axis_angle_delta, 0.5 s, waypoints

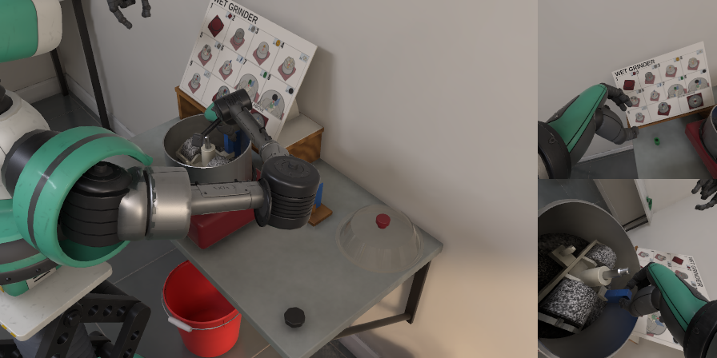R 544 -6 208, 42 -4 -91, 21 98 6, 4, tips 15 34 125, 15 62 126, 7 45 63, -10 43 56, -22 42 51. L 586 319 404, 15 -39 -91, -97 10 -21, 40, tips 15 -19 124, 24 -74 125, 7 -74 125, -10 -40 66, -22 -39 59. Base. Camera -284 -747 1050, 60 45 -67, 60 -80 0

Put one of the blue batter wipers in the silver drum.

right position: 0.0 0.0 0.7; rotation: -0.70 0.63 0.34 0.1; gripper: 1.3; thumb: 0.1 -0.7 0.0; index: 0.0 0.5 0.0; middle: 0.0 -0.1 0.4; ring: 0.0 -0.2 0.4; little: 0.0 -0.1 0.3
left position: 0.0 0.0 0.0; gripper: 4.0; thumb: 0.0 0.0 0.0; index: 0.0 -0.1 0.0; middle: 0.0 0.0 0.0; ring: 0.0 0.0 0.0; little: 0.0 0.0 0.0
base: 0.0 0.0 0.0
